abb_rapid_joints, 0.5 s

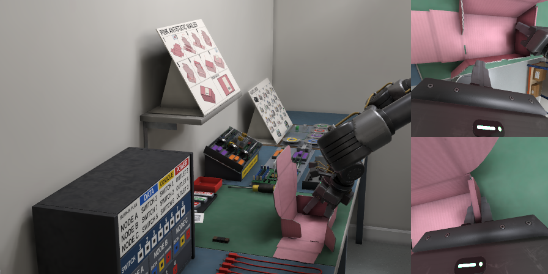R joints 53 12 -100 75 -27 -55 121, 561 -57 25, 57 3 -82, 6 -100 0, 9. L joints 58 37 -98 111 -39 -42 130, 443 131 102, 32 -32 -89, -23 -94 25, 0. Torso joints 928. Base. Camera 56 1805 814, 42 -87 -27, -90 -43 -1
T_ROB_R: MoveAbsJ [52.7,11.8,-100.3,74.9,-26.9,-55.2,120.8], vmax, fine, tool0;
T_ROB_R: g_MoveTo 8.9;
T_ROB_L: MoveAbsJ [57.7,36.9,-98.3,111.3,-39.4,-41.5,130.0], vmax, fine, tool0;
T_ROB_L: g_MoveTo 0.0;
Set_torso [927.7];
Set_base [0.0,0.0,0.0];

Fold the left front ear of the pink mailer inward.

T_ROB_R: MoveAbsJ [52.7,11.3,-101.8,74.3,-24.4,-55.6,120.5], vmax, fine, tool0;
T_ROB_R: g_MoveTo 6.4;
T_ROB_L: MoveAbsJ [55.3,40.5,-99.0,104.9,-39.9,-28.9,126.9], vmax, fine, tool0;
Set_torso [925.9];
